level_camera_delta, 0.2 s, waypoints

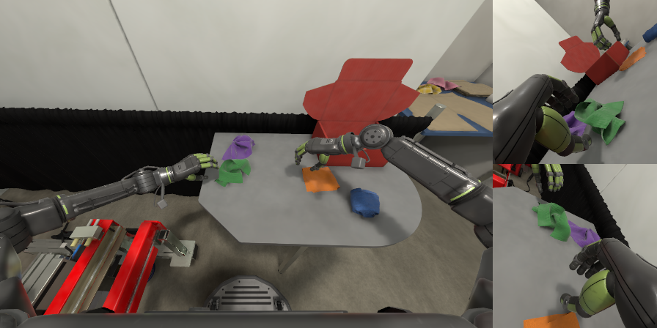R 219 452 403, -16 98 9, -86 -18 48, 40, tips 15 20 124, 22 74 125, 4 74 125, -13 75 122, -28 76 109. L -143 505 413, 60 68 42, -66 72 -22, 54, tips 15 -12 124, 21 -81 125, 4 -82 125, -13 -82 122, -28 -84 110. Base. Head 0 48. Camera 1360, 0 74 67, 100 0 0

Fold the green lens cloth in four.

R500500500500500500501t500500500i500499500m500500500r500500500l500500500 L516514510506510498501t500501500i500500500m500500500r500500500l500499500 B500500500
